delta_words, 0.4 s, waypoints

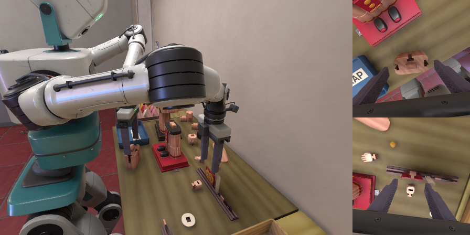R 125 415 537, 0 100 0, 36 0 -93, 65. L -180 415 660, 0 100 0, -7 0 -100, 110. Base. Camera 518, 1 41 91, 100 -1 0

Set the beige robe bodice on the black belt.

R right 0 L down 43 tipaway 0 B500500500
